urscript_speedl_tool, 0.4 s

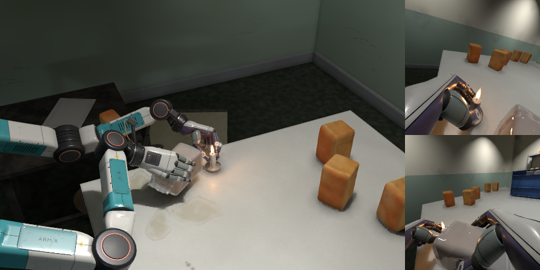R -85 838 1008, 43 71 55, 86 -14 -50, 70, tips 16 1 122, 21 88 123, 4 86 123, -13 85 119, -28 102 98. L 9 887 1095, 30 64 -71, -92 0 -38, 13, tips 15 -34 121, 24 -62 122, 7 -62 122, -8 -29 64, -17 -31 56. Camera 932, -1 59 81, 100 2 0

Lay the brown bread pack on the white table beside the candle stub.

speedl(in_tool([0.014, -0.091, 0.038, 0.01, 0.00, -0.03]), a=5) # right
rq_move(105) # right
set_thumb([0.002, 0.005, 0.000]) # right
set_index([0.000, -0.003, 0.002]) # right
set_middle([0.000, 0.000, 0.000]) # right
set_ring([0.000, 0.000, 0.000]) # right
set_little([0.000, 0.000, 0.000]) # right
speedl(in_tool([0.000, 0.000, 0.000, 0.00, 0.00, 0.00]), a=5) # left
rq_move(255) # left
set_thumb([0.000, 0.000, 0.000]) # left
set_index([0.000, 0.000, 0.000]) # left
set_middle([0.000, 0.000, 0.000]) # left
set_ring([0.000, 0.000, 0.000]) # left
set_little([0.000, 0.000, 0.000]) # left
